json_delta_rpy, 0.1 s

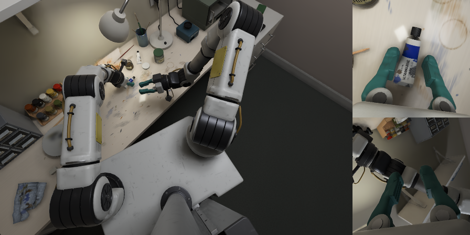R 400 -86 171, 34 92 -18, -90 37 22, 25. L 572 -50 17, 19 -41 -89, -94 -34 -4, 33. Camera -9 -28 806, 32 -18 -93, -49 -87 0

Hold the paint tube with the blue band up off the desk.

{"left": {"grip": 0.28}}
